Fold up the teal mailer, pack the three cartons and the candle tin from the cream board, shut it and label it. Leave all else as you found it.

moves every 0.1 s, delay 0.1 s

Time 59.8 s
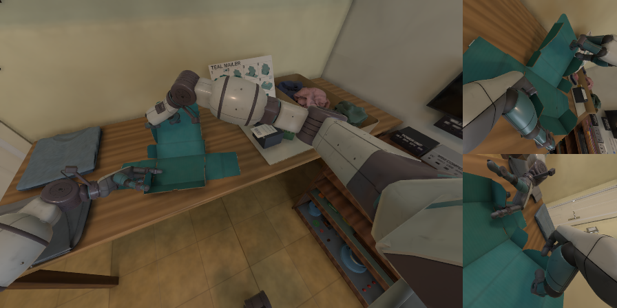C550 R426612386480585549407500462021t524529633i525587635m509555593e567581347 L421633330599516498506453412076t522508653i521377655m508445593e355597194

R490542526482500493500
R499527508487500495500e482502501
R510496485496501499500e512496501
R520471467504501502500
R523464459506500502500
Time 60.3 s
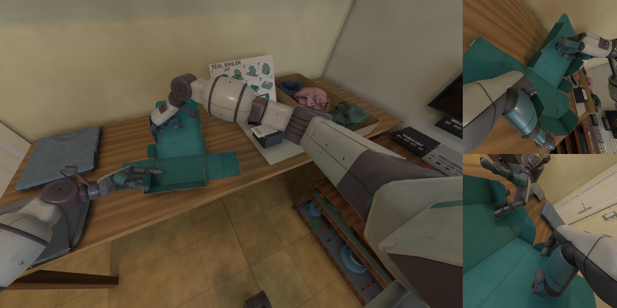C550 R427620387486593534407500463021t524529633i525587635m509555593e561582346 L422633330599516498506453412076t522508653i521377655m508445593e355597193

R524473458504500501500
R525483459
R527494458498500499500
R530500457496499499500e533499493
R532504456495499498500
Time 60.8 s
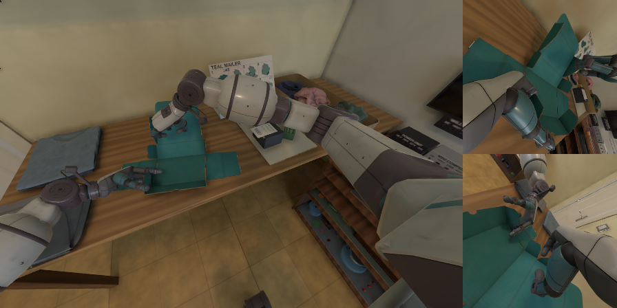C550 R439610367485591538407500463021t524529633i525587635m509555593e578580345 L421633330599516498506453412076t522508653i521377655m508445593e355597194

R533506457495500498500
R535509461493500497500
R539511468492500497500
R544513476490500496500
R548516483489500496500
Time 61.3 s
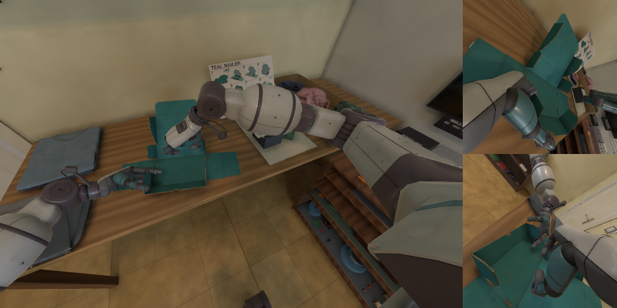C550 R459615347489595527407500463021t524529633i525587635m509555593e599580339 L421633330599516498506453412076t522508653i521377655m508445593e355597194

R550518487489500495500e542493483
R550519489489500495500e541491482
R538514491491500496500e530492486
R519507496
hold
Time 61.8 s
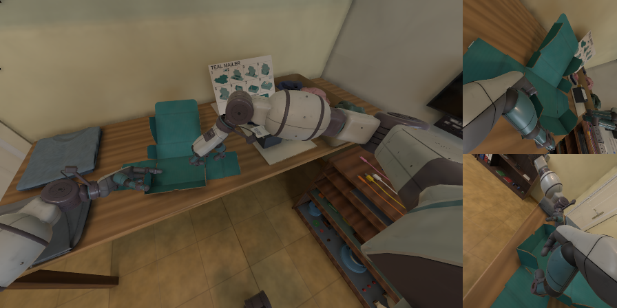C550 R479622341494599514407500463021t524529633i525587635m509555593e615577332 L421633330599516498506453412076t522508653i521377655m508445593e354597194

hold
R500501500
hold
R501500500
R501499500
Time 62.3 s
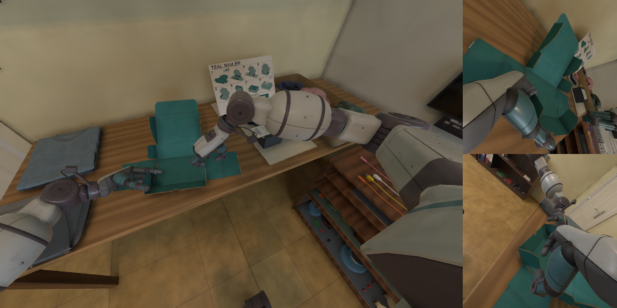C550 R479622341495599513407500463021t524529633i525587635m509555593e616577331 L421633330599516498506453412076t522508653i521377655m508445593e355597194

R502499499
R502499498 L501500500
hold
hold
hold
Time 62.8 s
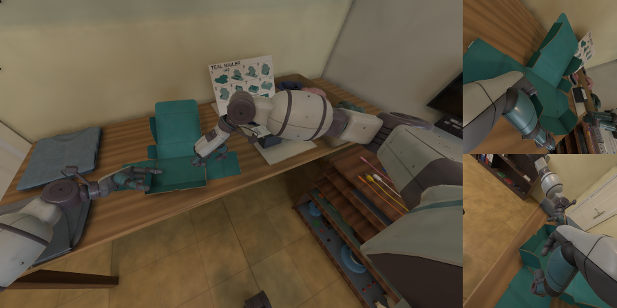C550 R480622341495599513407500463021t524529633i525587635m509555593e616577331 L422633330599516498506453412076t522508653i521377655m508445593e355597194

R490498505498507500500t501497500i500503500 L498486500
R479495510496515500500t500494501i499506501 L496472500
R473493514496519500500t498491507i498509507 L494463500
R473494514496520499500t496490513i497508511 L495465500
R473493513496520500500t497489516i497510516 L493469503500500502500
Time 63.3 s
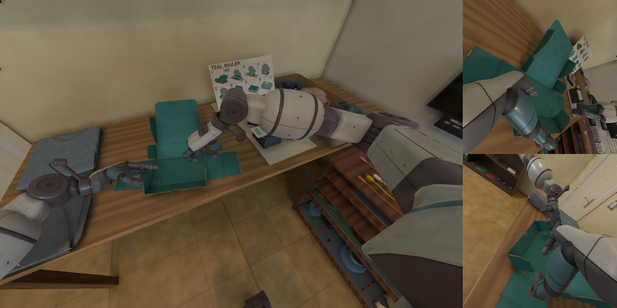C550 R472620344497600509402499481032t523522637i524595640m509555593e611579334 L420622330599516498506453412076t522508653i521377655m508445593e353593193

R473493513497520500500t499493512 L491475505499501504500e492483506
R473493513497519500500t501496506 L488484510498502507500e493484514
R473495514497519500500t500497502 L486492514497503509500e495486519
R476499513497517500500 L485497517497503510500
R480506510498514500500t500501500 L484498518496503511500
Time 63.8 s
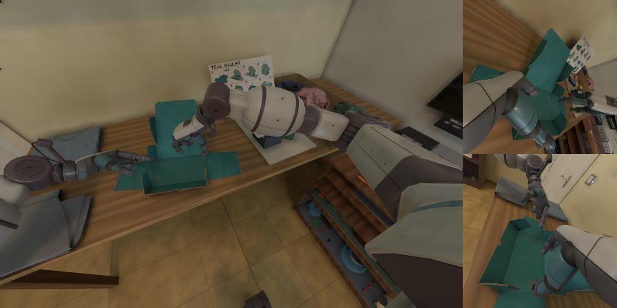C550 R459617351500600502401500515046t521512652i521603653m509555593e598582339 L415614334597526495509451413076t522508653i521377655m508445593e349586198

R488518506499510500500t500501500 L484499518496503512500
R494529502e497512496 L484498518497503513500
R499538501500502500500e503514493 L485499518497503512500
R500540500e503515492 L485499518497503512500
R501540500e503516491 L485500518496503512500
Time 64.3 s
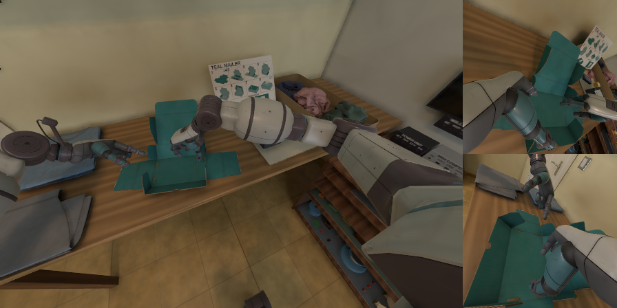C550 R455631353501600499404501527046t521513652i521603654m509555593e593589338 L406614343588545487515448416076t522508653i521377655m508445593e349580213

R500537499e503514492 L485500517497503512500
R500530500 L490506515497502510500
R500522500 L496513512498502508500
R500517500 L504523509
R501517499 L511526507
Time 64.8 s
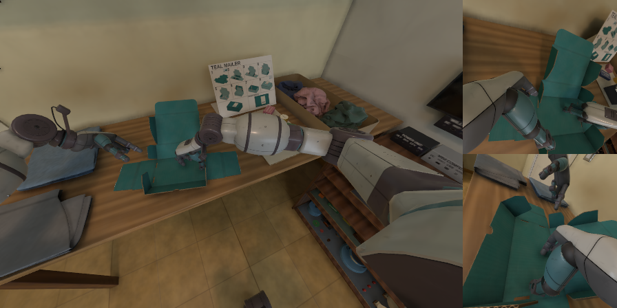C550 R454644353499600500404499527045t521513652i521602653m509555593e593594335 L401619350580557482519447417076t522508653i521377655m508445593e351578223

R501517499500500499500t498500500i500502500 L519520504e503505504
L526507503e501501504
R502517500t498500500i501502500 L528501505
L529504508
L526508513
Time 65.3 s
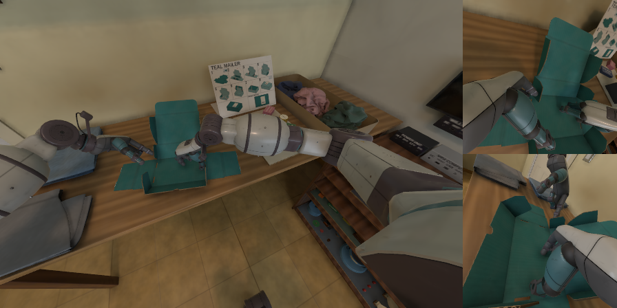C549 R454644354500600500404500527045t520513652i521603653m509555593e593594335 L413624352580557482519447417076t522508653i521377655m508445593e352580227

R501517500i501502501 L524512515
L517514515
L511512513
Ri502503501 L501505506i500500499
L494497497
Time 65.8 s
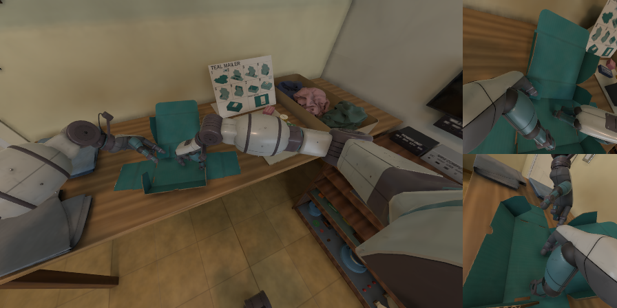C549 R454644354499600500404499527046t520512652i521602653m509555593e593594335 L421628358580557482519447417075t522508653i521378655m508445593e356584233

Ri502504501 L485487488
L479480483i500495498e487485480
Rt496501500 L472473483i500494498
L471468486i500495498
Rt495501500 L480459491
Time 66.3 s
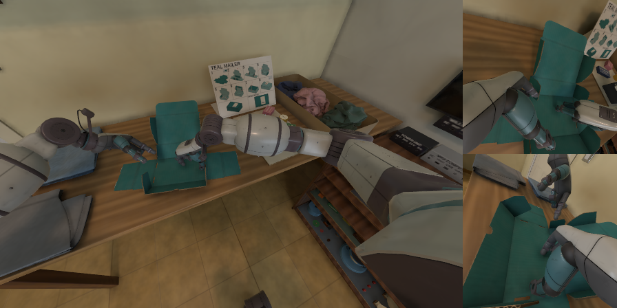C549 R454644354499600500404499528045t520513652i521602653m509555593e593594335 L411617350580557483520447417074t522508653i522382656m508445593e350578224

Ri501505500 L490454496
Rt496502500 L497467500
hold
Ri501504501
Rt496502501i501504501
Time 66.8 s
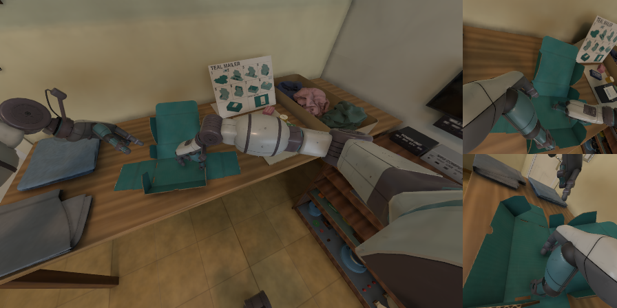C549 R454644354500600500404500528045t520513652i521603653m509555593e593594335 L409604348580557482520447417073t522508653i522382656m508445593e348573223

hold
hold
hold
L498503504
Rt496502500i501505501 L497504505
hold
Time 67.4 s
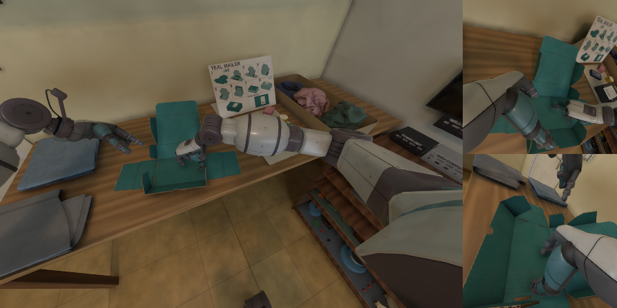C549 R454644354500600500404500528045t520514652i521603653m509555593e593594335 L409604348580557482519447417073t522508653i522382656m508445593e349573223

hold
L499502502
Rt496502499
Rt500501500i501504500
R502511500500498499500t501502495i501498493 L501503503502504503500
R503501500499497499500t503506489i502493488 L505504503506510507500e501497507
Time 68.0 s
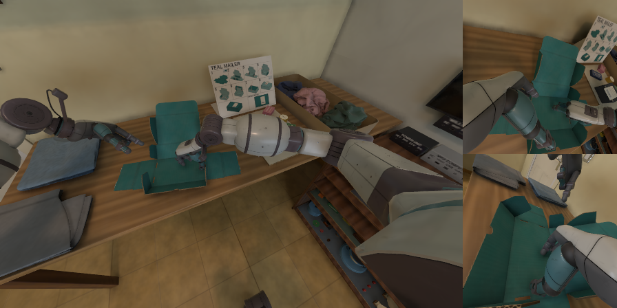C549 R454644354499600500404499528045t520514652i521603653m509555593e593594335 L408605349580557482519447417073t522508653i522382656m508445593e349573224

R503490500500496500500t504509483i503489483 L509505503509514510500e501496508
R503477501500496501500t503510486i502490488 L511503502511515510500
R504473499500497500500 L512503500511515510500
R503473499500497500500t501505497i501496499 L511503500510515510500
R502475500500497500500t500502499i500496500 L511505501510515510500
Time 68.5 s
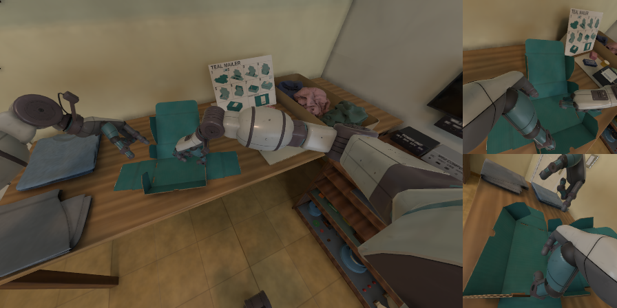C549 R456634353500600500402500522025t524526634i525589635m509555593e595590337 L413607349562574475504466406073t522508653i522382656m508445593e350572227

R503476501500497500500 L511505501510515510500
R504476501500497500500t500501500i500498500e502485506 L511505500510515510500
R504477502500497500500 L510504500510515510500
R505481505500496500500t501506499i501494498m500499498 L511504500510515510500
R506486508501495500500t500501500i500500499m500499500 L511505500510514510500
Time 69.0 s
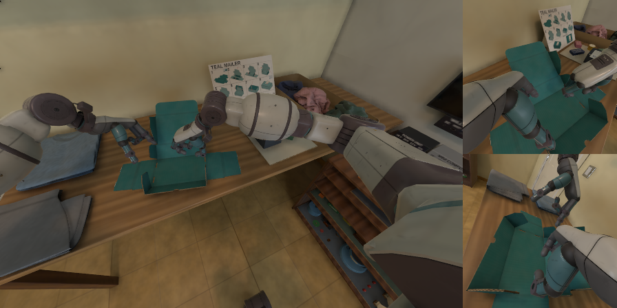C550 R458624354500600501401500517022t524528633i525586635m509555593e596584338 L417609349543587476485480403073t522508653i522382656m508445593e351573229

R507491513502494500500t500501500i500501500m500500501 L511505500510514510500e501498504
R508494516503493500500 L511505500510515510500e501498503
R509497517504493500500 L511504499510515510500e501499503
R510499518504493500500 L511505499510515509500e501501502
R510500519504493500500 L511505499510515510500
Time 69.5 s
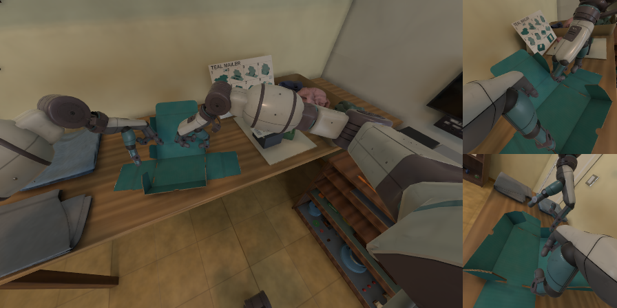C550 R462620362499600507400499504020t524530633i525586635m509555593e599580339 L422613349519597485461493408073t522508653i522382656m508445593e352573232

R510499520504493500500 L510505499510515510500
R510499519504492500500 L511507499510514509500
R510499518505492500500 L511510499509513508500
R509499518504493500500 L513518499507510507500
R509500517504493499500 L514528500504506504500
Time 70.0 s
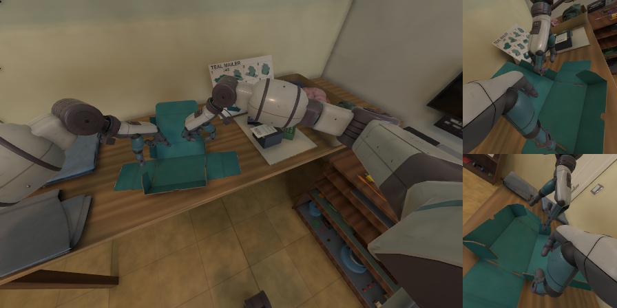C550 R467619371498599514400499491020t524530633i525586635m509555593e602578339 L427617350502600498441500419073t522508653i522382656m508445593e353574233

R508503515503495499500 L515538500502503502500
R506507510502496500500 L515542501e508517503
R504512506501498500500 L515543501
R502514502 L515543500
R501516500 L511536500
